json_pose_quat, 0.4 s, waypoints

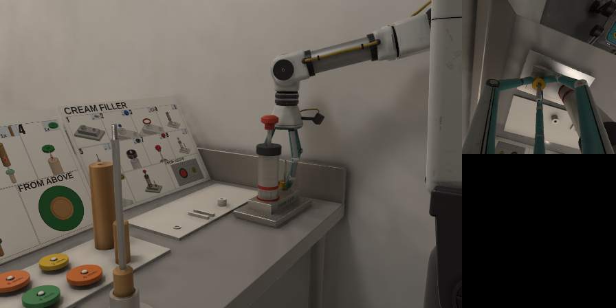R 484 -544 66, 0 0 -100, 15 99 0, 25, tips 0 -20 198, 17 8 199, -14 10 199. Base. Camera 1 391 371, 56 -80 -22, -82 -57 0
{"arm": {"position": [0.484, -0.544, 0.066], "rotation": [0.001, 0.075, 0.997, -0.001], "gripper": 0.025, "thumb": [0.000, -0.020, 0.198], "index": [0.017, 0.008, 0.199], "middle": [-0.014, 0.010, 0.199]}, "base": [0.000, 0.000, 0.000]}

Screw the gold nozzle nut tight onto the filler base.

{"arm": {"position": [0.483, -0.543, 0.066], "rotation": [0.000, 0.307, 0.952, -0.001], "gripper": 0.009, "thumb": [0.000, -0.012, 0.196], "index": [0.002, 0.007, 0.194], "middle": [-0.005, -0.004, 0.194]}}
